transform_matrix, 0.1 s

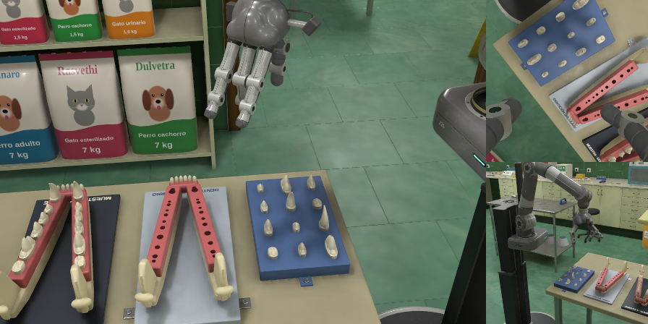R 518 -93 1270, 0 0 -100, 70 71 0, 90, tips 0 -64 176, 30 121 161, 0 49 178, -30 121 161. Base. Camera 762 763 1754, -19 -79 -59, -97 25 -2
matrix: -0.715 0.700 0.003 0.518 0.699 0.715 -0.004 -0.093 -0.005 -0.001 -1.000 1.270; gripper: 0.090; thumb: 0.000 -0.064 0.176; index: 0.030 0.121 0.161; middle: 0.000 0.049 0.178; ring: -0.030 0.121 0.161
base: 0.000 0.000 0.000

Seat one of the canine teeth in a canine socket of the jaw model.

matrix: -0.546 0.838 -0.001 0.491 0.838 0.546 0.003 -0.074 0.003 0.001 -1.000 1.248; gripper: 0.071; thumb: 0.000 -0.054 0.176; index: 0.030 0.124 0.157; middle: 0.000 0.037 0.178; ring: -0.030 0.124 0.157
